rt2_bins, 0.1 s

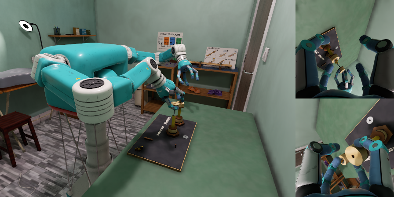R 480 -17 179, 55 43 -72, -83 25 -49, 40, tips 0 -22 120, 32 0 123, 0 32 123, -20 0 120. L 488 253 209, 49 -49 -72, 81 55 18, 77, tips 0 45 123, 45 0 123, 0 -45 123, -44 0 123. Base. Camera 603 -717 469, -33 87 -37, 93 37 3

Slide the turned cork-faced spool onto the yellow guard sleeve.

0 128 128 126 128 128 128 205 128 128 128 128 128 128 128 128 128 128 128 128 128 128 128 128 128 128 100 128 128 128 128 128 128 128 128 128 128 128 128 128 128 128
